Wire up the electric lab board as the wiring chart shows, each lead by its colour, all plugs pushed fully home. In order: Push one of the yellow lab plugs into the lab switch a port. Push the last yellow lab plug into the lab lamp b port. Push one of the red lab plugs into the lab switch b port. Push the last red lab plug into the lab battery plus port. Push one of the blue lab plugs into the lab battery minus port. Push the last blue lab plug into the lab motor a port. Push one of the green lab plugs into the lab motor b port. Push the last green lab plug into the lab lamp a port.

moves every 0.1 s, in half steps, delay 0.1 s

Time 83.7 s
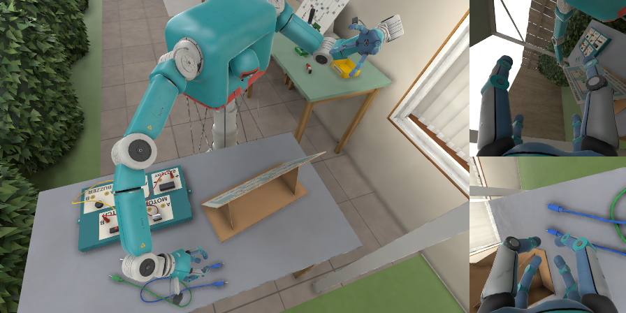C554 R481706288565574517431548555033t500477623i523500623m500523623r476500623e438628340 L599601428422507438446542573126t500573623i573500623m500427623r427500623e609644506

R517516505
R536536508
R542544511
R534542510500500502500
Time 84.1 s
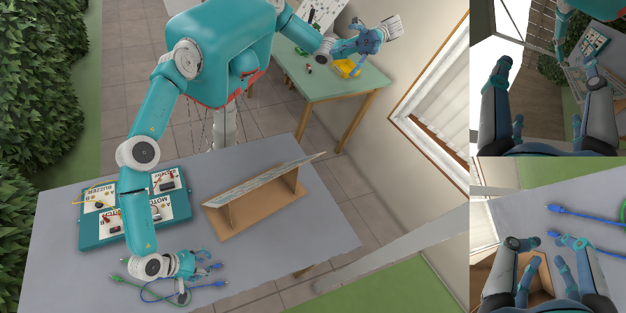C554 R485710289565574517431548555033t500477623i523500623m500523623r476500623e441632341 L599601428422507438446542573126t500573623i573500623m500427623r427500623e609644506

R521536507
R511526504
R504516501
R500510502
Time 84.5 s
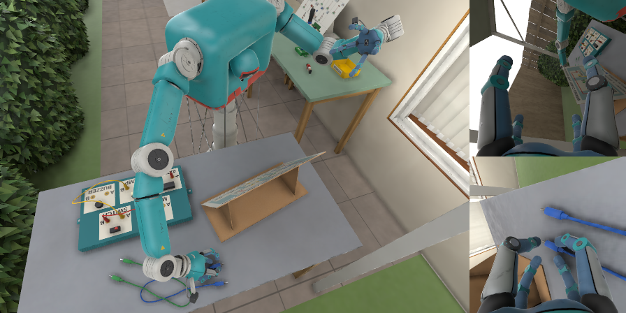C554 R491719291564575517431547555033t500477623i523500623m500523623r476500623e449640342 L599601427422507438446542573126t500573623i573500623m500427623r427500623e609644506

R498504502
hold
R498502502500498500500
Ri502500501m500502501
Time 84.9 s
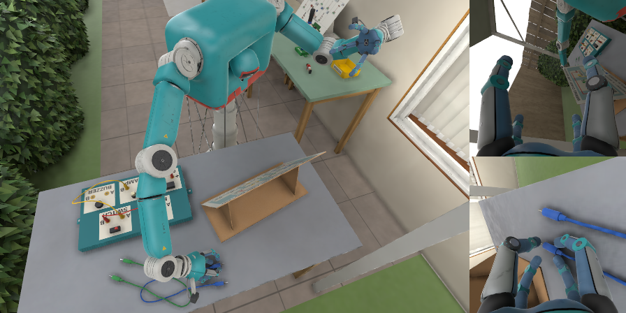C554 R490720290564575517431547555032t500477623i522500623m500522623r476500623e450641342 L599601428422507438446542573126t500573623i573500623m500427623r427500623e609644506

hold
Rt500503500i498500501m500498501r503500500
R501504504t500504500i496500500m500496500r504500500
R501506506t500504500r504500500
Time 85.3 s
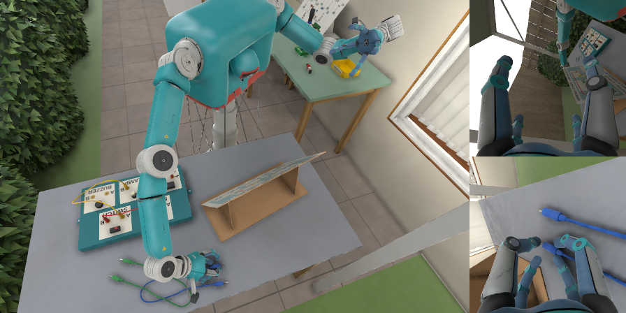C554 R490720290564575517431547554029t500478623i521500623m500521623r477500623e450641342 L599601428422507438446542573126t500573623i573500623m500427623r427500623e609644506

R501506508t500504500i496500500m500496500r504500500
Rt500504500i497500501m500497501r504500500
R499504504t500504500i502500501m500502501r504500500
Rt500504500i503500501r505500500
